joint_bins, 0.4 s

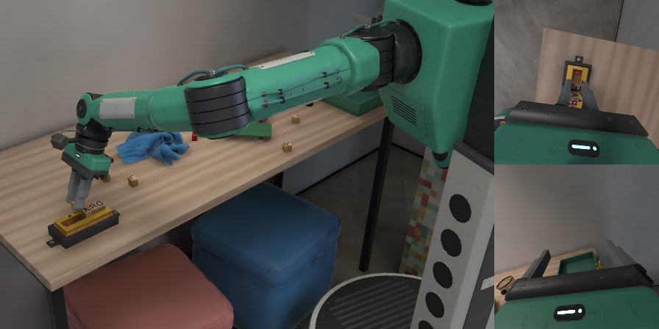R joints 11 -9 8 126 25 -57 161, 635 -205 995, 96 27 -7, 26 -96 -14, 110. L joints 79 108 -101 92 -111 69 99, 271 833 829, -11 36 -93, 96 29 0, 21. Torso joints 586. Base. Camera -898 1063 1648, 74 -41 -53, -47 -88 4

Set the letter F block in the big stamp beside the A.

129 128 128 128 127 127 129 255 128 125 120 126 127 121 133 0 126 128 128 128
